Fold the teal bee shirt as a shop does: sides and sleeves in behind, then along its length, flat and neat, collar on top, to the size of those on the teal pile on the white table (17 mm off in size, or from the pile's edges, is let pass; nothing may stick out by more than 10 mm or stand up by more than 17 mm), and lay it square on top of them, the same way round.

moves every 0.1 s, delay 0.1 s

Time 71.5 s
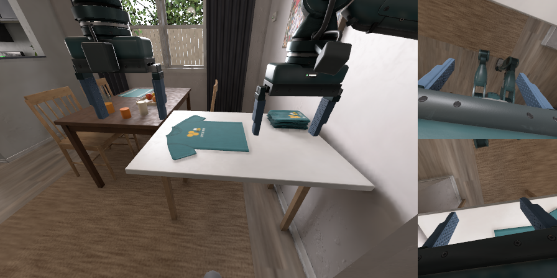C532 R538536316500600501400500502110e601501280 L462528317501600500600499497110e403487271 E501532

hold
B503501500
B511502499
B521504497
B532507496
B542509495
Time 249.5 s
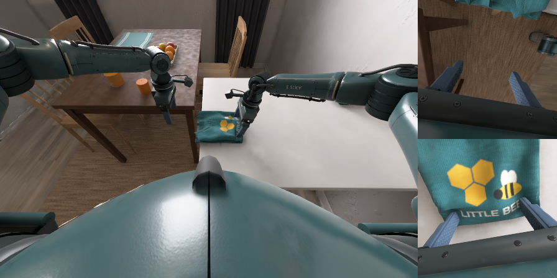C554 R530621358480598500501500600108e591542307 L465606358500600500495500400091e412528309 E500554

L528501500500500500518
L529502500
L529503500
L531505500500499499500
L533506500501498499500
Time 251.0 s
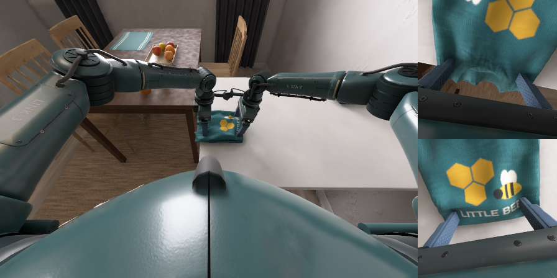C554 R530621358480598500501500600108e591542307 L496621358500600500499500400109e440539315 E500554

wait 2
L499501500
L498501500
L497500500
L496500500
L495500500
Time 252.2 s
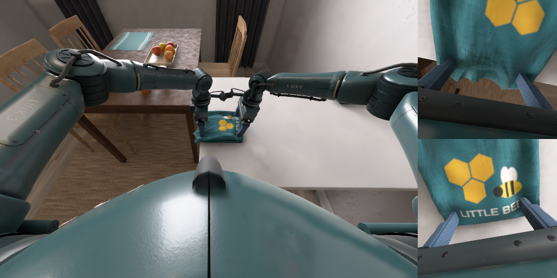C554 R530621358480598500501500600108e591542307 L492622358500600500499500400109e437539315 E500554

hold
hold
hold
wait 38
L499496500
L499492500
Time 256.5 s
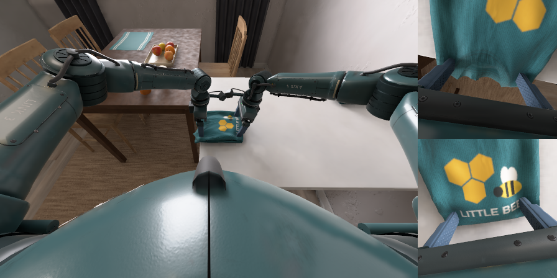C554 R530621358480598500501500600108e591542307 L492621358500600500499500400109e436539315 E500554

L499488500500500499500e494490499
L499487501500500497500e492488499
L500486501500500492500e485493499
L501488500500500488500
L501489500500500487500
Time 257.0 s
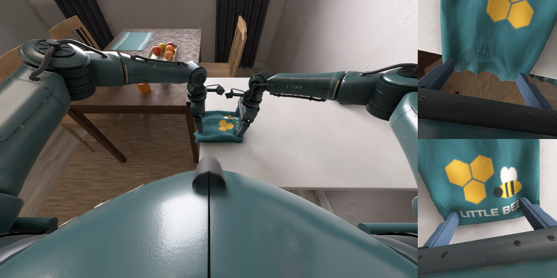C554 R530621358480598500501500600108e591542307 L491615358508600500499500400109e432536315 E500554

L503491500500500487500
L504494500500500488500
L504496500499500489500
L504498500499500491500
L503499500500500494500
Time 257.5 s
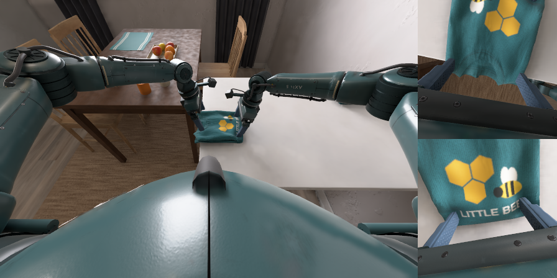C554 R530621358480598500501500600108e591542307 L493611358530595499499500400109e421538312 E500554

L502500500500500497500
hold
hold
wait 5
R500498500
R500495500
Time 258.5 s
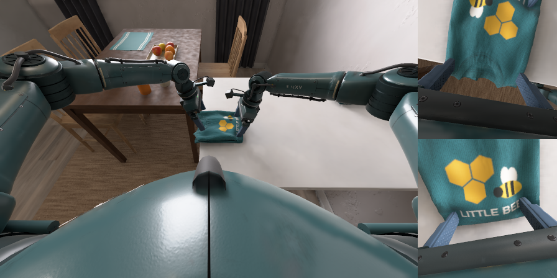C554 R530621357480598500501500600108e591542307 L494611358534594499499500400109e419539312 E500554

R500492500
R500490500
R500490500
R501493500
R505496500
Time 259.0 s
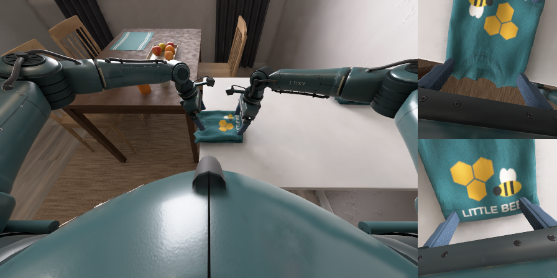C554 R530617357480598500501500600108e592540306 L494611358534594499499500400109e419539312 E500554

R507499500
R506501500
R504504500
R502508500
R500510500
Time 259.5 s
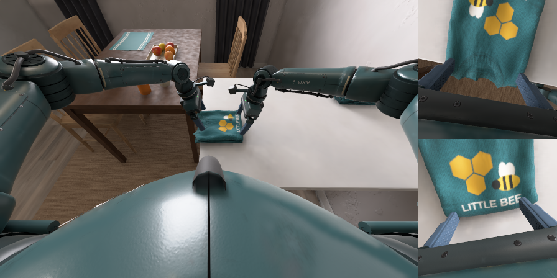C554 R533617357479598500501500600108e594540306 L494611358534594499499500400109e419539312 E500554

R495507500
R492503500
R492503500
R495504500
R498505500
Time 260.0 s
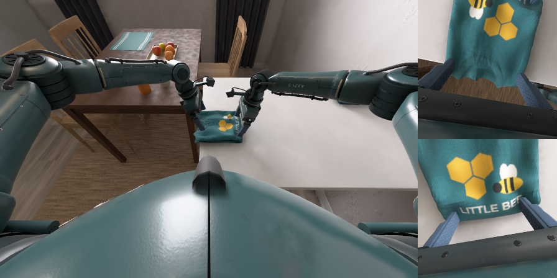C554 R530620357480598500501500600108e591542307 L494611358534594499499500400109e419539312 E500554

R499505500
hold
R500502500
hold
hold
L502501500
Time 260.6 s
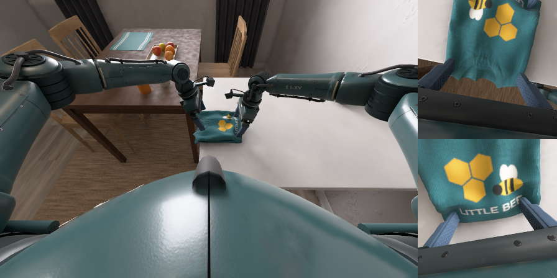C554 R530622358480598500501500600108e591543307 L494611358534594499499500400109e419539312 E500554

L504502500
L507502500
L509503500
L510504500
L509506500
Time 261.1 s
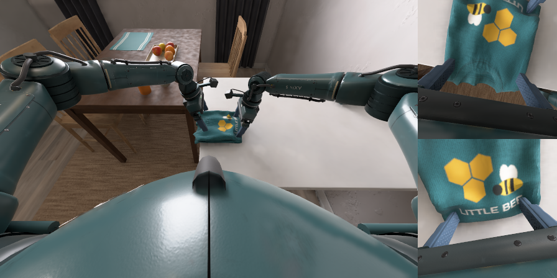C554 R529622358480598501501500600108e591543307 L497612358534594499499500400109e421540312 E500554

L508506500
L507506500
L504506500
L502507500e504500501
L501509500
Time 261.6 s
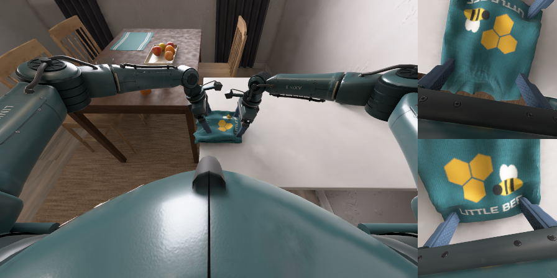C554 R529622358480598501501500600108e591543307 L500616358534594499499500400109e425542313 E500554

L501510500
L500511500
L500510500
L499507500
L498503500
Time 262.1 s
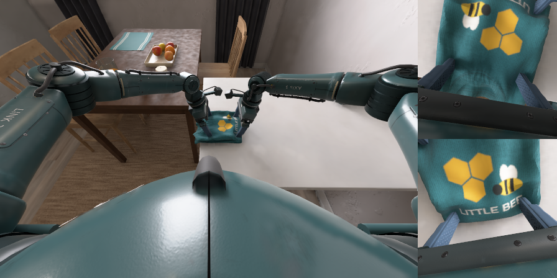C554 R529622358480598501501500600108e591543307 L501621358534594499499500400109e426545313 E500554

L495501500
L492501500
L489501500
L489501499
L491501499
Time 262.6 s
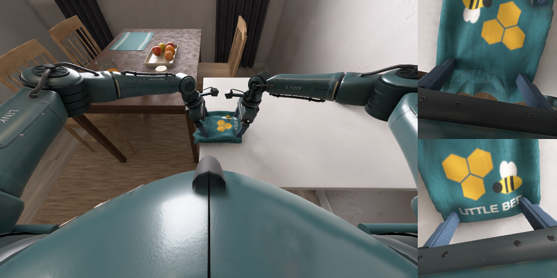C554 R529622358479598501501500600108e591543307 L497621358534594500499500400109e424545313 E500554

L493501500
hold
hold
hold
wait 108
L497491500
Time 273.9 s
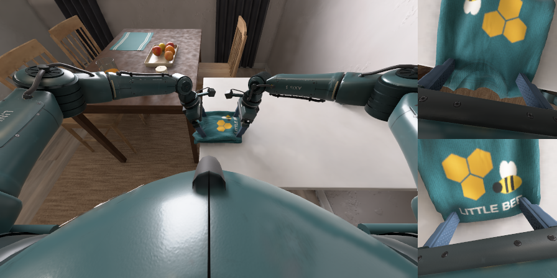C554 R529622358479598501501500600108e591543307 L495621357534594499499500400109e421545312 E500554

L493482500
L491478501500498499500
L490480500499496497500e486489497
L489485500497492495500e482492494
Re499497501 L489490500495489493495e482499493
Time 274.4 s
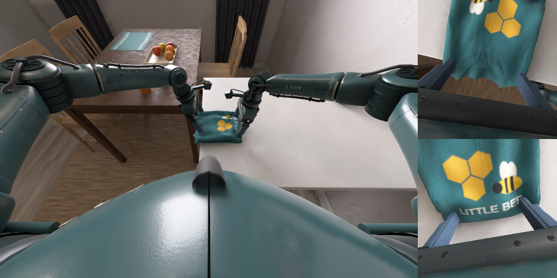C554 R529621358479598501501500600108e591543307 L490612357537593500504499400109e414540310 E500554

L491494500495487491500e480503491
L491495500495486491494
L491497499494487491500
L492497499494487491500
L493497499495487492500
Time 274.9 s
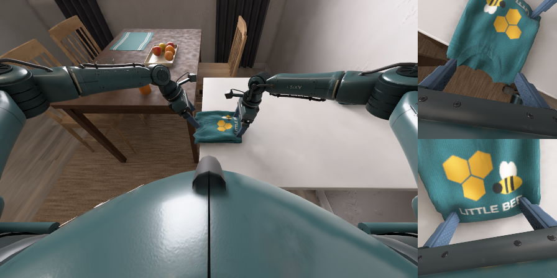C554 R529622358479598500501500600108e590542307 L485609357551586502527486405103e404542305 E500554

L493497498495487492496
L494498499495487491500
L494498500495486491500
L494499499495486492500
L495499499495487492496e487501490
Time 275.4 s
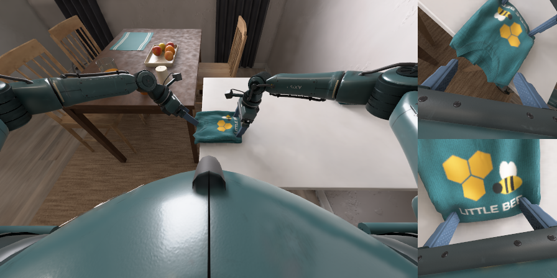C554 R529622357479598500501500600108e590542307 L482608357562578508545473415099e397545300 E500554

L496500499495487491500
L496500499495487491500
L496500499493488491500
L497500499492489491497
L497502499492490490500
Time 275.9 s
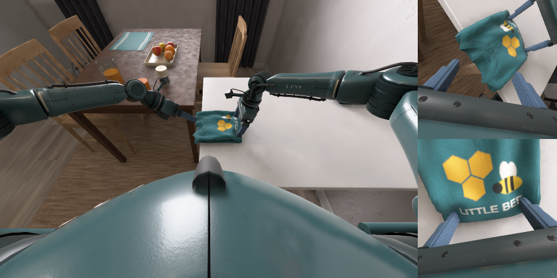C554 R529621358479598501501500600108e590542307 L479607356572568517559454434092e390548294 E500554

L497502499492490490500
L496503499491490490500
L498503499491490490500
L497504499491490490500
L497505499491490490496
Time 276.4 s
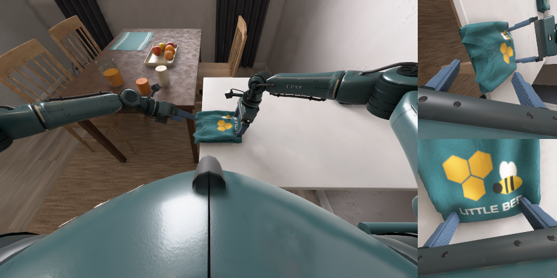C554 R529621358479598501501500600108e590542307 L477608356580556521559433455092e387554289 E500554

L498506499491490490500
L498506499491490490496
L498507499491491490500
L498507499491490490500
L499507499492490490500
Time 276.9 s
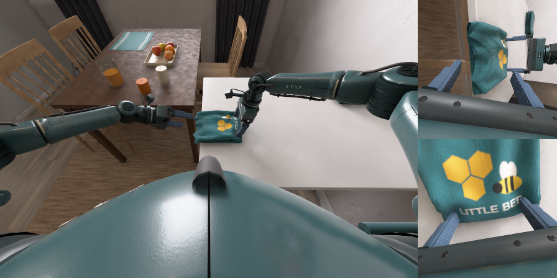C554 R529621358479598501501500600108e590542307 L476611355585546527552418476088e385560285 E500554

L500508499492490490497e500520487
L500509500491490490500e502524485
L501509500492492489500e505526485
L505511502496496488500e513533486
L509514502499499487500e520538487
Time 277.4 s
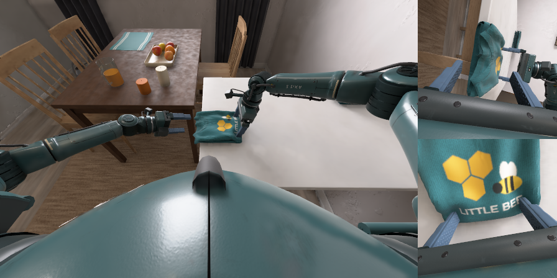C554 R529621358479598501501500600108e590542307 L476617355587532536535406499085e388575276 E500554

L509513502500499489500e520532490
L507510502500499492500e516522493
L504505501500500496500e509511497
hold
hold
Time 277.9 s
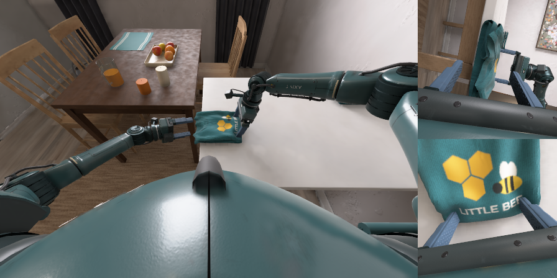C554 R529622357479598501501500600108e590542307 L480622356591519537520402500085e395586273 E500554

R499495500
R499489499
R498483499
R497480500500499500500
R495486500501493499500
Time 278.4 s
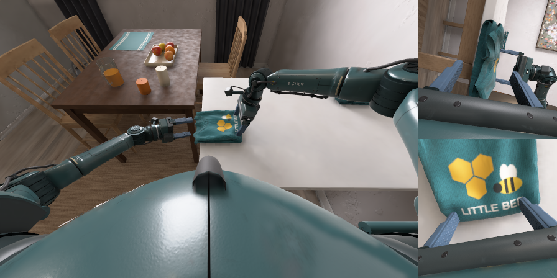C554 R529616357480598500501500600108e591538307 L480622356591519537521402500085e395586273 E500554

R495495499502487497500
R494499499503484497500
R495499499504483497500
R494499499504482496500
R494499499504483496500
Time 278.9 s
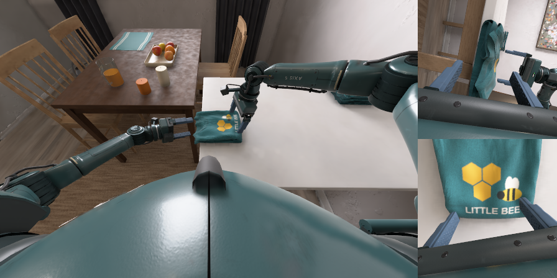C554 R526613357484599501475495597108e588537309 L480621356591519537521402500085e395586273 E500554

R493500499503483496500
R493500498503483497500
R494500498504483497500
R493499498504483496500
R493500499503483496500
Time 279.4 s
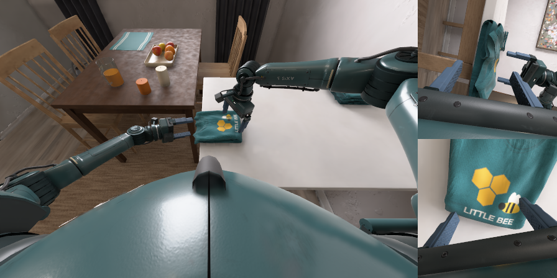C554 R522613356491599504444491583108e584536310 L480621356591519537521402500085e395586273 E500554

R493500499503483496500
R493500499504483497500
R493499499504483497500
R493499499503483496500
R493500499503483496500e491495503
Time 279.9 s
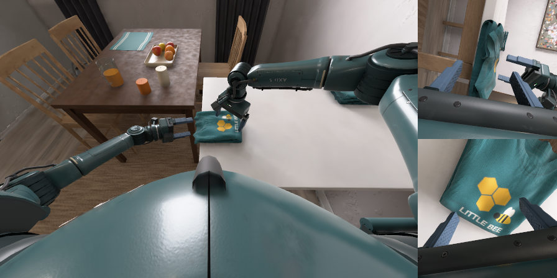C554 R519613355495600508422491562108e581535311 L480622356591519537521402500085e395586273 E500554

R493500498504483497500
R494500499504483497500
R494500499503483496500
R493500499503483496500
R494500499503483497500
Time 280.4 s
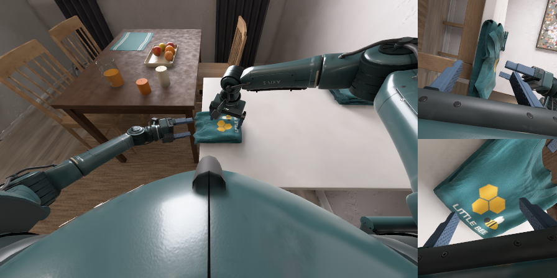C554 R515613354499599515405495530108e577534312 L480622356591519537521402500085e395586273 E500554

R495500500504483497500
R495500500504484497500
R495502500503486497500
R496510500501492498500
R496519500
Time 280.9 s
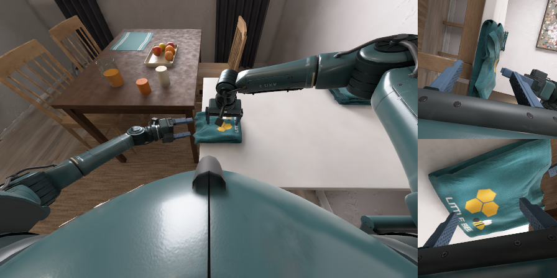C554 R512614354500598521400499503108e576533313 L480622356591519537521402500085e395586273 E500554

R497520500
R498516499
R499508500
R500503500
hold
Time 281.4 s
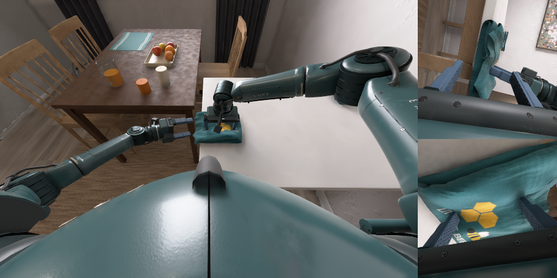C554 R511622354500598521400500501108e573538313 L480622356591519537521402500085e395586273 E500554

hold
hold
R500502500
R500503500
hold
R500502500
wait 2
R503502499
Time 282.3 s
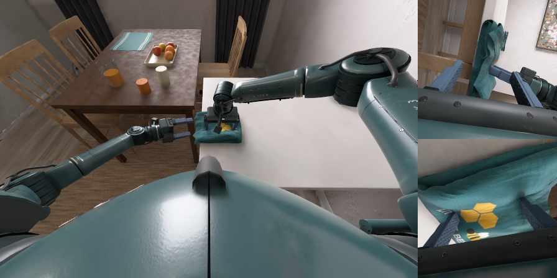C554 R511622354500598521400500501108e573538313 L480622356591519537521402500085e395586273 E500554

R506502497
R510502495
R513501494
R515502494
R515502494
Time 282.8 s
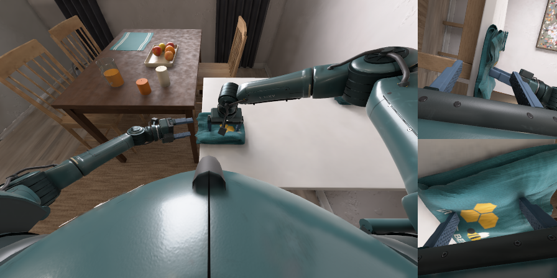C554 R515622352500598521400500501108e577537313 L480622356591519537521402500085e395586273 E500554

R512502495
R509502496
hold
hold
hold
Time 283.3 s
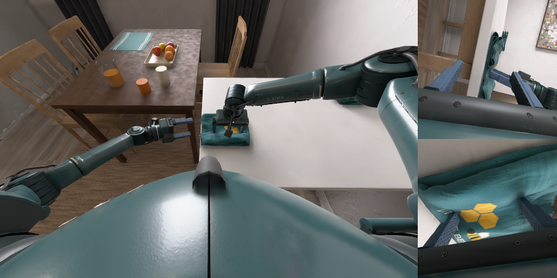C554 R519622351500598521400500501108e581537311 L480622356591519537521402500085e395586273 E500554

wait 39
R502502496
R503502492
R505502488
R505502485e507496498
R505502482e507495497
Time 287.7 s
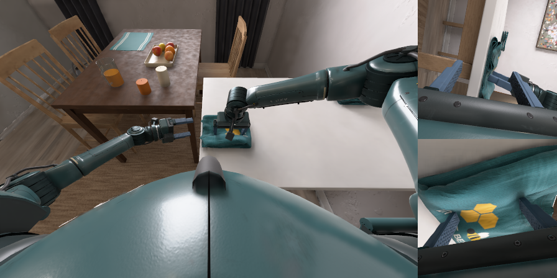C554 R520622346500598521400500501108e584536310 L480622356591519537521402500085e395586273 E500554

R506502480
R506502479
R506502479
R505502481
R505502483
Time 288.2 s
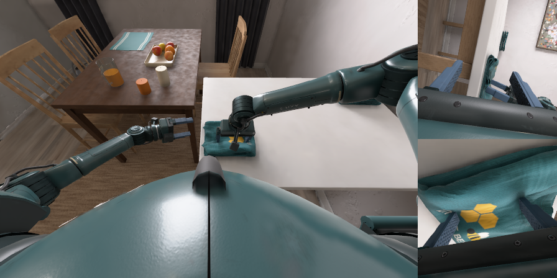C554 R523622336500598521400500501108e588534308 L480622356591519537521402500085e395586273 E500554

R504502486
R503501490
R502502494
R501502497
hold
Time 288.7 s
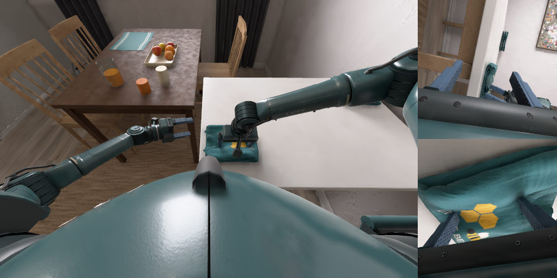C554 R524622332500598521400500501108e590534308 L480622356591519537521402500085e395586273 E500554

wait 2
R501502496
R501502492
R501501487
R501501483
R502502481
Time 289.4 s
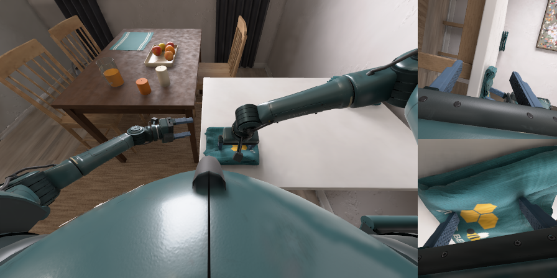C554 R524622327500598521400500501108e591534307 L480622356591519537521402500085e395586273 E500554

R502502479
R502501478
R502501478
R501502480
R501502482
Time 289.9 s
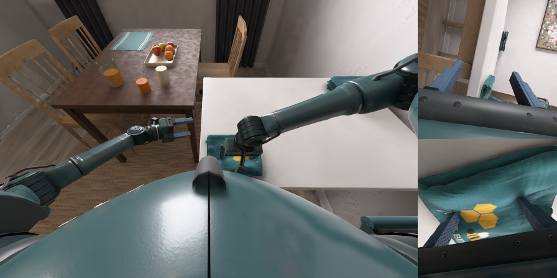C554 R525622317500598521400500501108e592535306 L480622356591519537521402500085e395586273 E500554

R501501485e499499500
R501501489
R500501494
hold
hold
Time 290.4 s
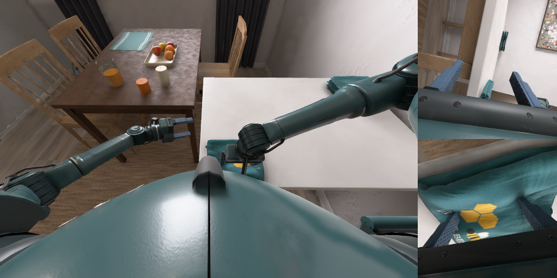C554 R525622312500598521400500501108e592535306 L480622356591519537521402500085e395586273 E500554

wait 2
R501501500
R501501501 B498500500
R500502503 B497500500
R500501504 B496500500
R500501504 B495500500
R501501506 B494500500
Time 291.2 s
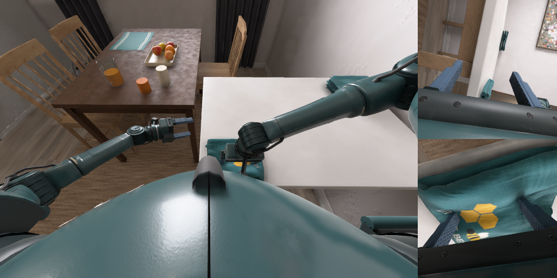C554 R525622313500598521400500501108e592534306 L480622356591519537521402500085e395586273 E500554

R501501507 B493500500
R500501508 B493500500
R500501508 B492500500
R500502510 B490500500
R500501511 B489500499
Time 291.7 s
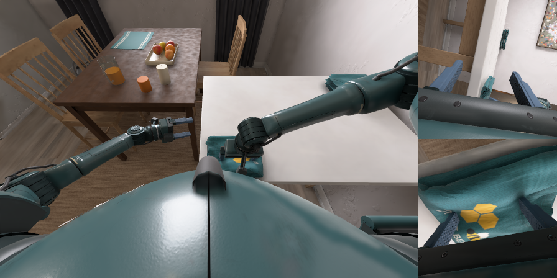C554 R525622318500598521400500501108e592534306 L480622356591519537521402500085e395586273 E500554

R501501511 B489500499
R501502512 L500500501 B489500500
R500501513 B488500500
R500501514 B487500500
R501502515 B486500500
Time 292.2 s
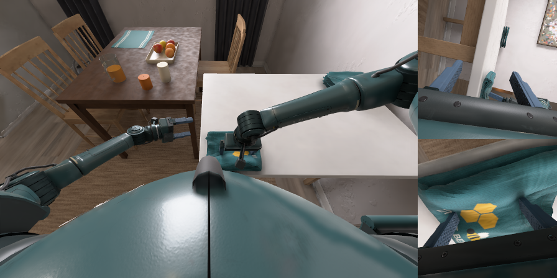C554 R525622325500598521400500501108e592534307 L480622356591519537521402500085e395586274 E500554

R501501515 B485500500
R500501516 B484500500
R500501516 B484500500
R501502516 B484500499
R501502517 B484500499
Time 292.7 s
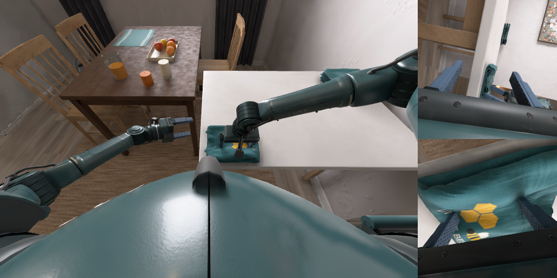C554 R525622332500598521400500501108e591534308 L480621356591519537521402500085e395586274 E500554

R501501517 B484500500
R501502517 B484500500
R500502518 B483500500
R501502518 B483500500
R501501518 B483500500
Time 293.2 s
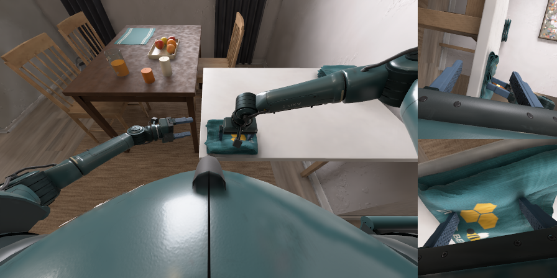C554 R525622342500598521400500501108e588534308 L480621356591519537521402500085e395586274 E500554

R501502518 B483500499
R501502518e493500503 B483500499
R501502518 B483500500
R501502518 B483500500
R501502517 B483500500
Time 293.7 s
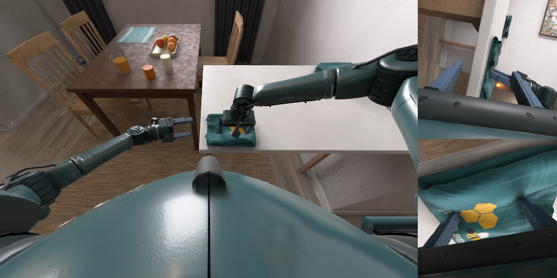C554 R525622351500598521400500501108e586535310 L480622356591519537521402500085e395586275 E500554

R501502517 B484500500
R501502517 B484500500
R501502516 B485500499
R501502515 B485500499
R501502515 B486500500
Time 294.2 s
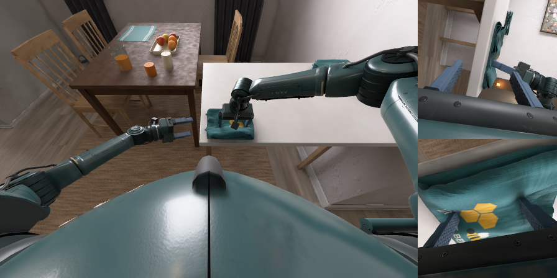C554 R525622360500598521400500501108e583537312 L480622356591519537521402500085e395586274 E500554

R501502514 B487500500
R501502513 B487500500
R501502513 B488500500
R501502512 B489500500
R501502511 B489500499
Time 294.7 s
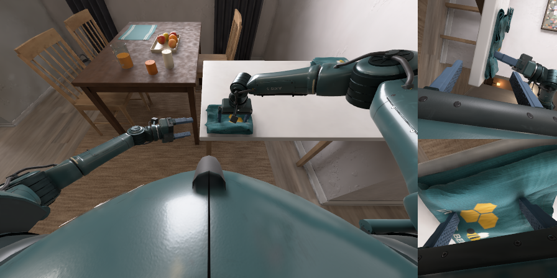C554 R525622367500598521400500501108e579538313 L480622356591519537521402500085e395586274 E500554

R501502510 B490500499
R501502509 B491500500
R501502509 B492500500
R501502507 B493500500
R501502506 B494500500
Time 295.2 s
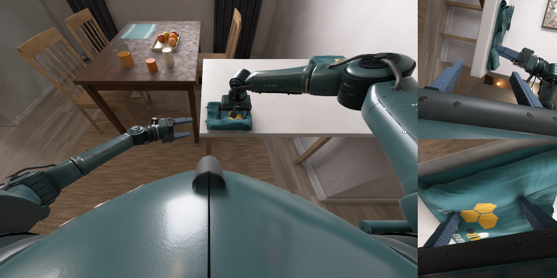C554 R525622372500598521400500501108e576540313 L480622356591519537521402500085e395586274 E500554

R501502505 B495500500
R501502504 B496500500
R501502503
R501502502 B498500500
R501502502
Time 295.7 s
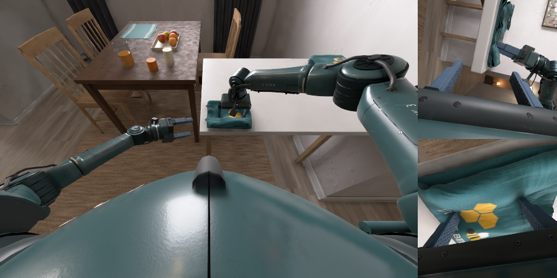C554 R525622374500598521400500501108e574541313 L480622356591519537521402500085e395586273 E500554

hold
hold
hold
hold
R500500500 L501500495500499498500
L502500490499497496495
